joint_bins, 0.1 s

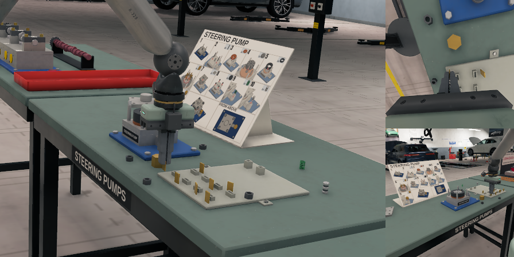R joints 41 30 18 111 -13 41 -99, 468 -219 37, 0 0 -100, 99 -12 0, 2. Torso joints 516. Base. Camera -196 -1389 460, 51 82 -25, 86 -51 7

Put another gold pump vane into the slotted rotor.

124 123 131 127 130 134 132 1 128 128 128 128
